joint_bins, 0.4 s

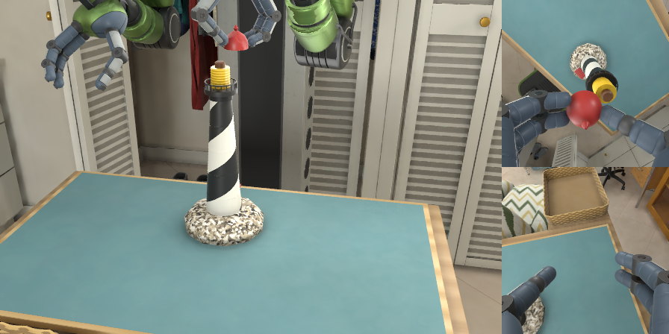R joints -8 -6 131 35 -78 88, 541 -110 273, 71 0 -70, 0 -100 0, 69, tips 0 -43 145, 12 42 146, -12 42 146. L joints -7 9 138 23 -107 162, 459 126 323, 5 -4 -100, 76 -65 6, 29, tips 0 23 129, 12 -23 130, -12 -23 131. Torso joints 674. Base. Camera 1209 408 499, -85 -29 -43, -32 95 0

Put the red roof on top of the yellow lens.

128 128 128 128 128 128 140 128 128 128 128 128 128 128 128 128 123 134 116 124 135 128 29 128 128 128 128 128 128 128 128 128 128 128 128 128
